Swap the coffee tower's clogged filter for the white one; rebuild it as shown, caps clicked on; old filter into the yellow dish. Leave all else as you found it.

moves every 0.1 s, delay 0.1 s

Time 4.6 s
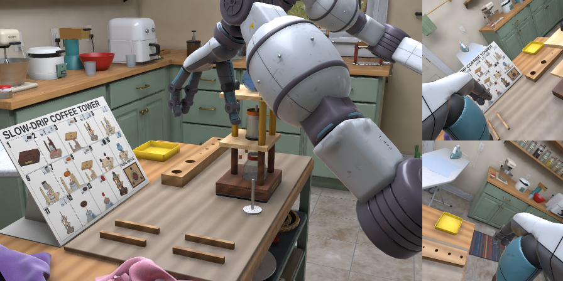C516 R540544657500600500420500560119t521486652i530630654m506630655e658538681 L499557497500600499579500438119t521513652i530370654m506370654e573571409

hold
B503500506
B511499521
B520499540
B527499552
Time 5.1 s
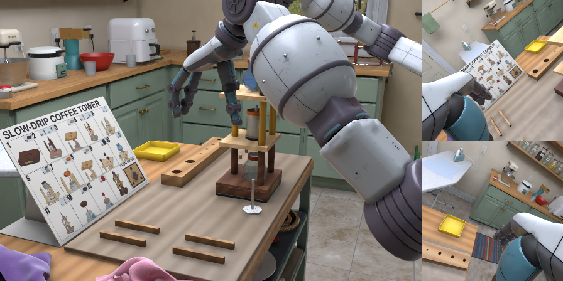C516 R531543650499600500417500556119t521486652i530630654m506630655e647538681 L499556488500600499582500443119t521513652i530370654m506370654e577571404

B527499552
B521499540
B511499521
hold
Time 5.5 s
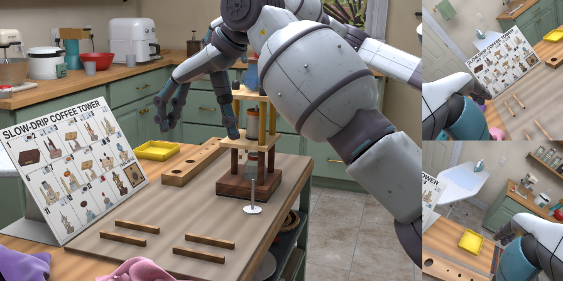C516 R508545634501600500411501546119t521486652i530630654m506630655e622538678 L495557469501600500588499453119t521513652i530370654m506370654e585571396

hold
hold
hold
hold
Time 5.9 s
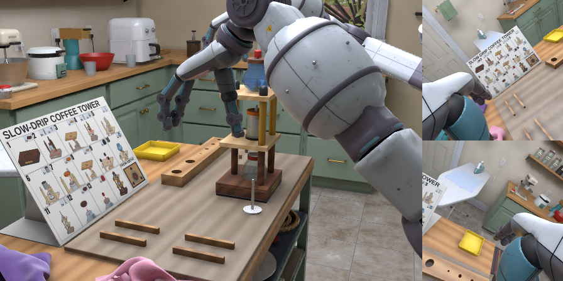C516 R511544635500600500411500546119t521486652i530630654m506630655e623538678 L497556470500600499588500453119t521513652i530370654m506370654e585571396

hold
hold
hold
hold
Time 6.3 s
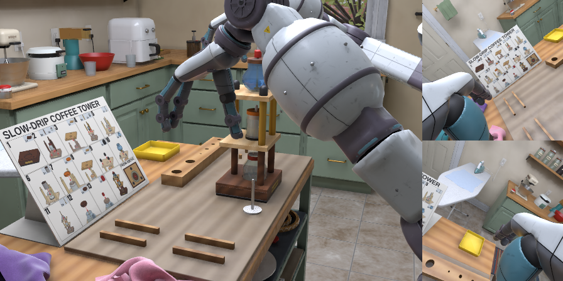C516 R510544634500600500411500546119t521486652i530630654m506630655e623538678 L497556470500600499588500453119t521513652i530370654m506370654e585571396

hold
L503499507502498500500t500498501i500502501m500503500
L508496516505497499500t500494501i500506501m500506500
L514492528508495499500t500491501i500509501m500509500
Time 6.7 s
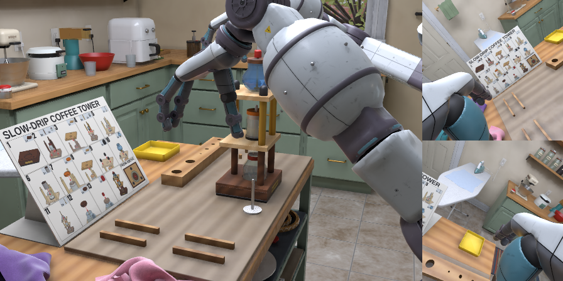C516 R510544634500600500411500546119t521486652i530630654m506630655e623538678 L498556472500600501589500454119t521512652i530372654m506371654e585571396

L518490538510493499500i500510500m500511500
L519490542512491498500t500494500i500504500m500505500
L520490542514491498500t500495500i500504500m500505500
L520490543515490498500t500496501m500501500
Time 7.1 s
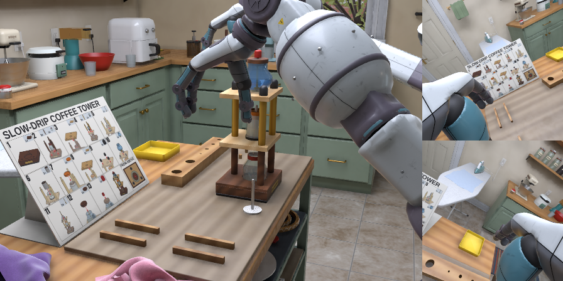C516 R510544634500600500411500546119t521486652i530630654m506630655e622538678 L505552488502599516593504464101t522503653i530382655m506382654e586566395

L522490545516490498500t500485502i500510501m500506500
L523489547516490497500t500499500i500501500m500502500
L523489548516490498500t500494500i500503500m500502500
L523489548516489498500t500487499i500508500m500505500
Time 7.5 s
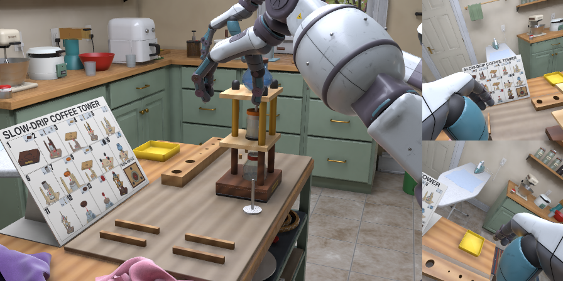C516 R510544634500600500411500546119t521486652i530630654m506630655e622538678 L514548507501593536598507480088t522495654i530387655m506386654e588559395

L523489548516490498500t500504499i500498499m500499500
L523489547516490498500
L523489547516490498500
L524490548516490498500
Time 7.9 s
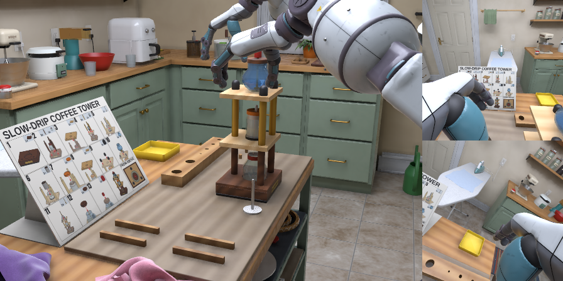C516 R510544634500600500411500546119t521486652i530630654m506630655e622538678 L524543531496582557600506498092t521498653i530386654m506385654e593539396

L524490548516490498500e505454515
L523490547515490498500e503454518
L520491543514491498500e503454521
L516493533511494498500
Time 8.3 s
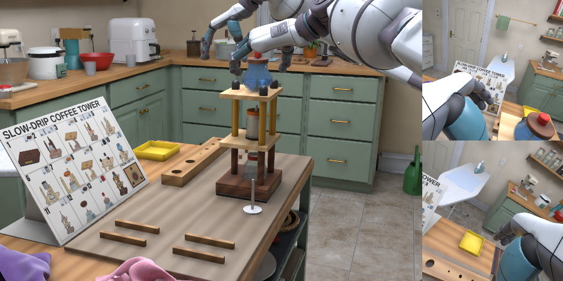C516 R510544634500600500411500546119t521486652i530630654m506630655e622538678 L532539548490571570599502512094t521499653i530385654m506385654e594524402

L511495521508496499500
L505498509
hold
L499500500
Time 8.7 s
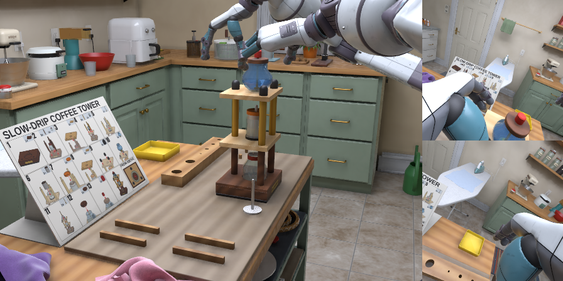C516 R510544634500600500411500546119t521486652i530630654m506630655e623538678 L536537556486565575598500518094t521499653i530385654m506385654e595513408

hold
L500500502
L499505507
L497512513
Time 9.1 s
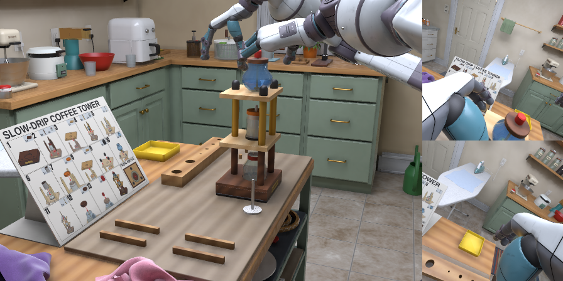C516 R510544634500600500411500546119t521486652i530630654m506630655e622538678 L536538557487564575598500517094t521499653i530385654m506385654e595512408

L495518520
L495520524
L495521526
L496521525
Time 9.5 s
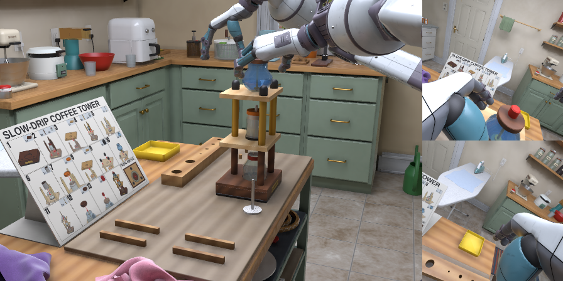C516 R510544634500600500411500546119t521486652i530630654m506630655e622538678 L534545565487565575598500517094t521499653i530385654m506385654e592506415

L497518521
L498514516
L498508509
hold
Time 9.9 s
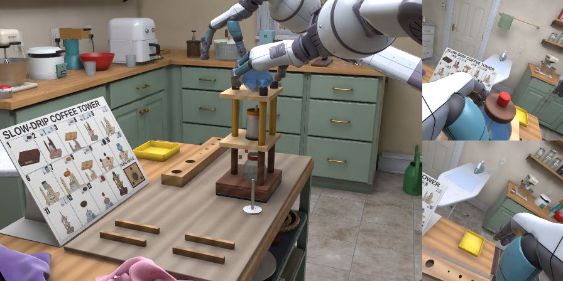C516 R510544634500600500411500546119t521486652i530630654m506630655e622538678 L533552573487565575598500517094t521499653i530385654m506385654e586499425

hold
hold
hold
Lt500497500i500504500m500502500
Lt500494500i500507500m500505500
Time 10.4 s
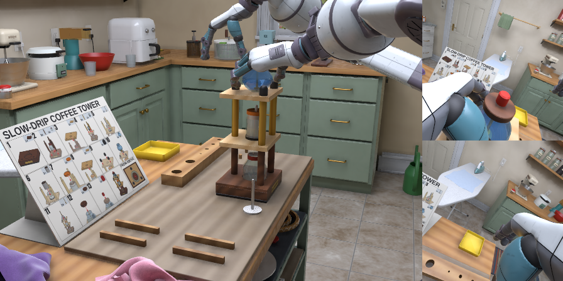C516 R510544634500600500411500546119t521486652i530630654m506630655e623538678 L533552573487564575598500517093t522499653i530386654m506385654e585499426

hold
Lt500494500i500507500m500505500
Lt500495500i500507500m500505500
Lt500495500i500507500m500505500
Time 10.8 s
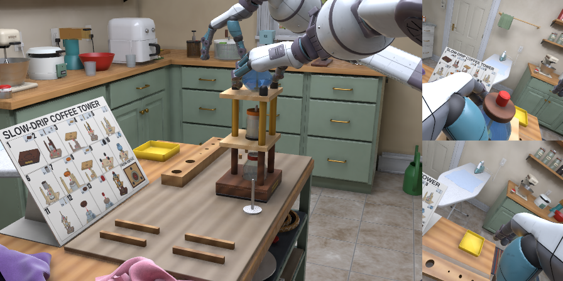C516 R510544634500600500411500546119t521486652i530630654m506630655e623538678 L533552573487564575598500517079t522492653i530394654m506391654e585499425

Lt499500500i500500501m500505500
Lm500505500
Lm500505500
Lt500495500i500504500m500501500
Lt501488500i500508499m500501499
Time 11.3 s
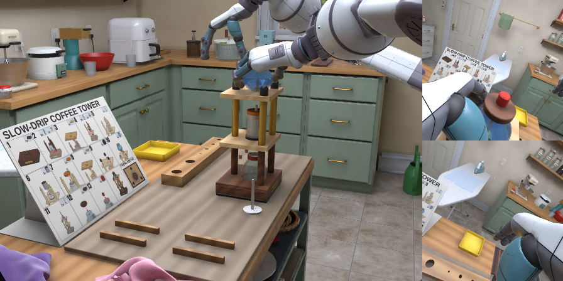C516 R510544634500600500411500546119t521486652i530630654m506630655e623538678 L533552573487564575598500517075t521491653i530395655m506396655e585499425

Lt501482499i500511499m500503499
Lt501482499i500511499m500505499
Lt501482499i500512499m500507499
Li499513499
hold
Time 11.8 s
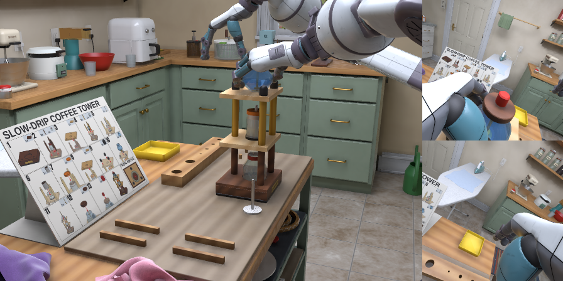C516 R510544634500600500411500546119t521486652i530630654m506630655e623538678 L533552573487564575598500517072t521489653i530396654m506397654e585499426

hold
hold
Ri501500500
Ri502500500m502500500
Ri503500500m503500500
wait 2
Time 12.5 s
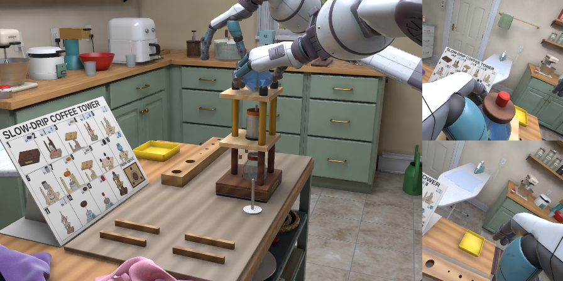C516 R510544634500600500411500546119t521486652i532629654m508630655e623538678 L533552573487564575598500517072t521489653i530396654m505397654e585499426

hold
Ri501500500
hold
R503500496t500503501i501494501m500497500 L501496500
R507500489500498500500t500506501i500490501m500493500 L501489500
R514499479500497500500t500509501i500488500m500490500 L501481499
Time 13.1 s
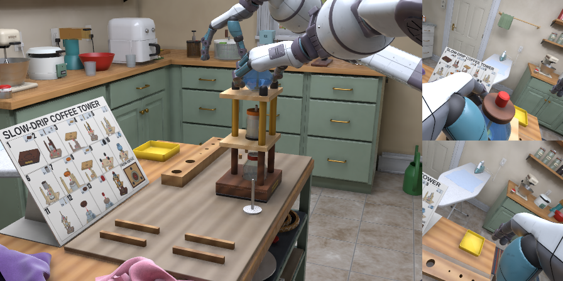C516 R511544633500600500411500545116t522489653i534623655m509627654e623538678 L533551573487564575598500517072t521489653i530396654m505397654e586498425

R521499467500495500500t500511501i500489500m500489500 L501476499
R526499459500494500500t500511500i500490500m500489500e501498500 L495472499500501500500
R528499455500493499500t500511500i500490500m500489500e500495498 L485470499500502500500
R529499454500493499500t500510500i500489500m500489500e498494496 L470476499500503500500
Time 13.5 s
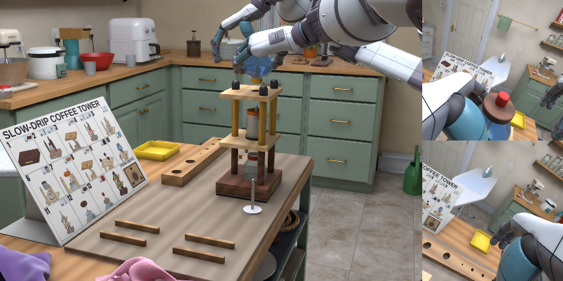C516 R521543617499600500408499538088t522503653i534610655m509613654e623537679 L530540573488564575599500516072t521489653i530396654m505397654e589497425

R528500452500493499500t500510500i500489500m500489500e496496495 L456487498500505500500
R528500453500493499500t500511500i500489500m500489500e495496494 L446498498500506500500
R528501453499492499500t500510500i500489500m501489500e493496492 L443502497501506501500
R528500454499492499500t500509500i500489500m501489500e492494490 L444507498501506501500
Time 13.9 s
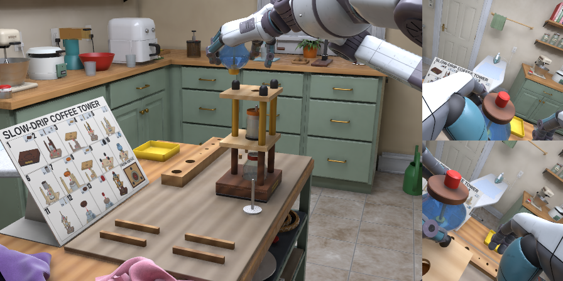C516 R533544598499600501404499528062t522515653i534596655m509600655e621536676 L510537573494565576600500508072t521489653i530396654m505397654e583501426

R528498456499494499500t500509500i500495500m500489500 L447514500500507500500
R523499463500496499500t500509500i500495500m500495500 L452525503500507500500
R516500474500497499500t500509500i500497500m500495500e496489491 L459535506501507501500
R509500485t500502499e501489496 L468544508501507501500
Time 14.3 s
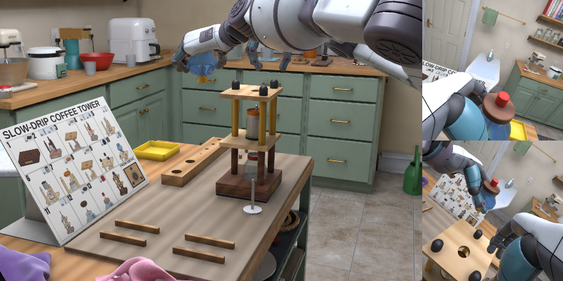C516 R543543583500600501402499522043t522526654i534588655m509590655e618532672 L491546574503565576600500497072t521489653i530396654m505397654e572507431

R504499495499499499500t501513497i499491498m499490498e503492499 L477549510501507500500
Rt500501500i500499500m500498500e502498501 L484551511500506500500
Rt500506499i500497499m500497499 L487553511500506500500
R500500500t499496501i501504501m500503501 L488553511500506501500
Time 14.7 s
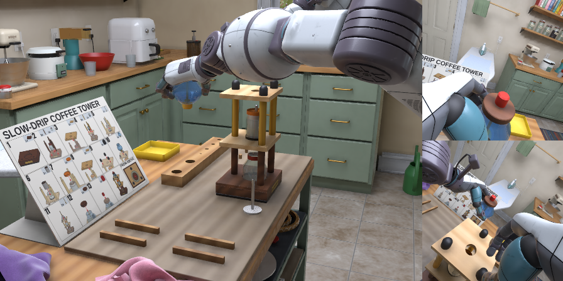C516 R544543581500600500402500521033t522531653i533584654m509585654e619530672 L483567578510565576599500487072t521489653i530396654m505397654e563514436

L488553511501506500500
Ri500503501 L489553511501506500500
L489553511500506500500
L489552510500506500500
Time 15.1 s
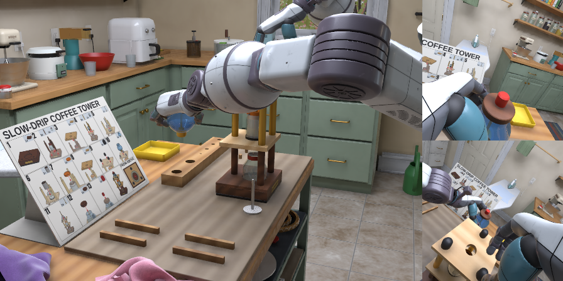C516 R544543581501600500402501521037t521529653i534587655m509586654e619530672 L479589583517565574597500478072t521489653i530396654m505397654e553524442

L489549510500505500500
L490541507500504500500
L493528505501503500500
L496515502
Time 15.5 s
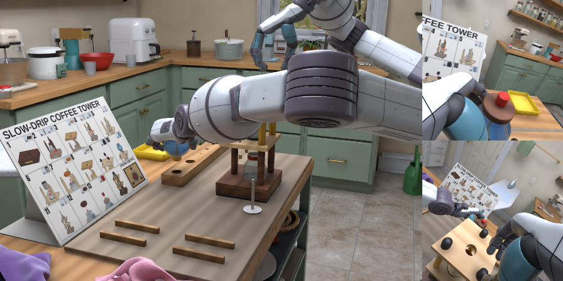C516 R544543581501600500402501521037t521529653i534587655m509586654e619530672 L475606587522565573596500471072t521489653i530396654m505397654e546538446

L499505501
Lt503482499m501505500
hold
hold
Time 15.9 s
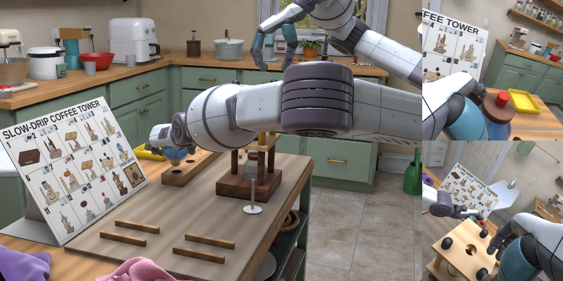C516 R544543581501600500402501521037t521529653i534587655m509586654e619530672 L475607587522564574596500471072t521489653i530396654m505397654e545539446

L501506501499500500500
L502511503498500499500
L502513503
L500512502
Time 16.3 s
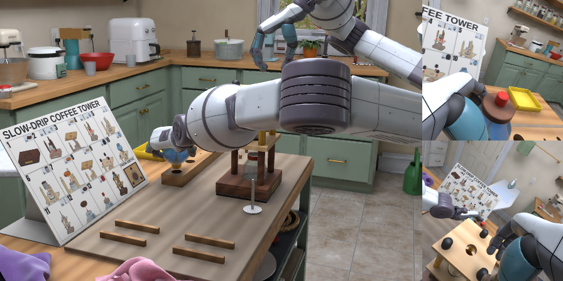C516 R544543581501600500402501521037t521529653i534587655m509586654e619530672 L475610588523565572596499471072t522489653i530396654m506397654e545538448

L500511500
L500510500
L500510500499501500500
L500510500
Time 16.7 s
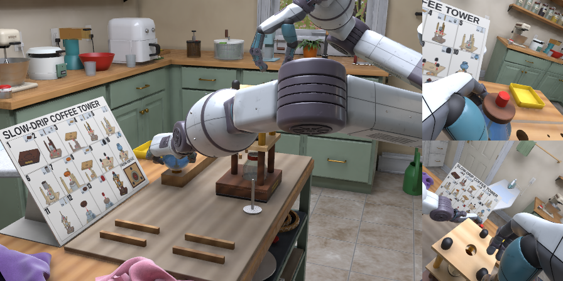C516 R544543581501600500402501521037t521529653i534587655m509586654e619530672 L475615588523565572596499471072t522489653i530396654m506397654e544538449

hold
hold
hold
R501508501500500501500 Lt501486500i499509500m500504500
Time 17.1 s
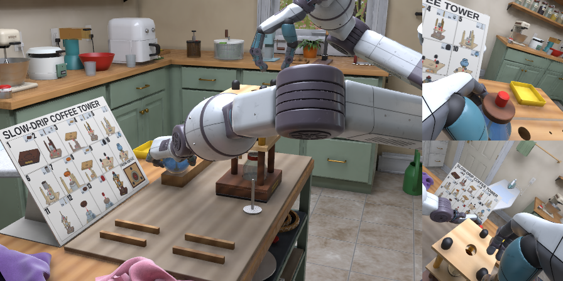C516 R544543581501600500402501521037t521529653i534587655m509586654e619530672 L475617588523566572596499470072t522489653i530396654m506397654e543541449

R501516502 Lt500495500i500503500m500501500
R501522502 Lt500501500i500499500m500499500
R500522502
R500521501 Lt500501500m500499500
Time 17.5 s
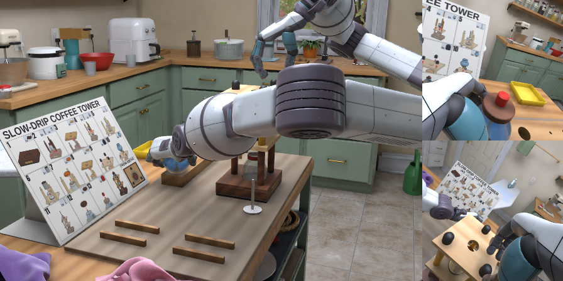C516 R544551582500600500402500521037t521529653i534587655m509586654e619535674 L475617588523566572596498470075t522491653i530394654m505396655e543541449

R500516500 L500500499t500501500i500499500m500499500
R500509500 L499495495t500503500i500497500m500497500
L497490488t500506500i500493500m500493500
L494482479t500508500i500490500m500489500
